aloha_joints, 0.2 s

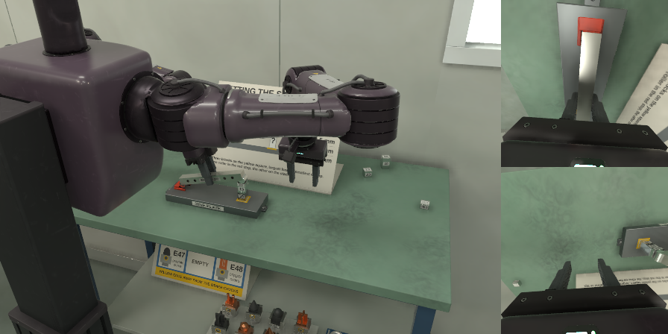R joints 99 72 -106 119 -72 -9 127, 444 -300 141, 21 3 -98, -14 99 0, 50. L joints 88 24 -108 102 -55 -4 85, 431 -20 75, 4 -29 -96, 99 14 0, 24. Torso joints 811. Camera -466 -665 744, 75 43 -50, 48 -88 -3
[1.540, 0.412, -1.882, 1.786, -0.963, -0.076, 1.477, 0.22, 1.725, 1.265, -1.857, 2.076, -1.255, -0.158, 2.215, 0.46, 0.811]

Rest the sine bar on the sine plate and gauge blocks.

[1.530, 0.413, -1.885, 1.779, -0.953, -0.077, 1.469, 0.45, 1.724, 1.263, -1.857, 2.072, -1.254, -0.157, 2.214, 0.46, 0.811]
